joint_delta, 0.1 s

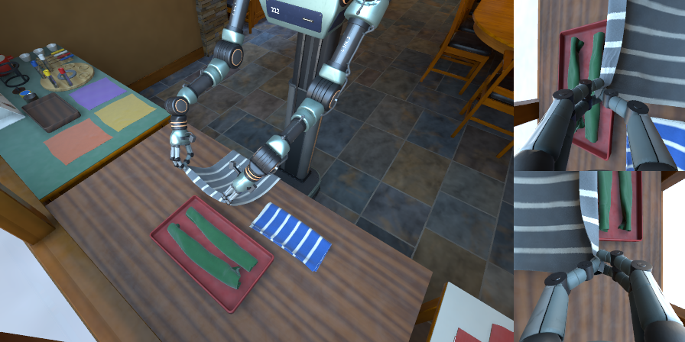R joints 25 -3 57 23 -57 -13, 648 -124 935, 43 38 -82, 88 0 47, 0, tips 0 -4 142, 12 4 144, -12 7 144. L joints 27 -3 56 23 -57 -13, 655 125 941, 43 -38 -82, -88 0 -47, 0, tips 0 2 145, 12 -1 147, -12 -1 146. Torso joints 925. Base. Camera 976 508 1724, -49 -38 -78, -62 79 0

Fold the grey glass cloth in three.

R499500503499497501500t500512493i500491495m500488495 L499500503499497501500t500480488i500517491m500515492 T475 B500500500
